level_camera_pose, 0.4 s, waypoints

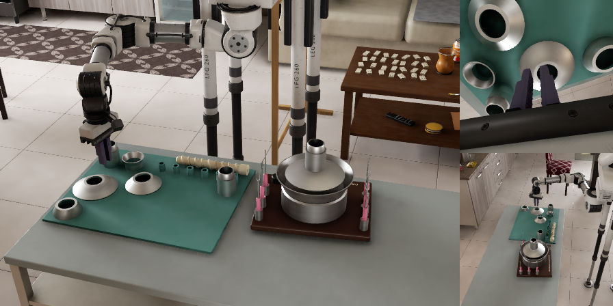R -374 912 1464, 1 100 0, -49 1 -87, 12. Base. Camera 1024, -2 53 85, 100 4 0
R406728616501600500451501413012 B500500500

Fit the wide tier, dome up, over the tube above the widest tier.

R395738618501600500450500413012
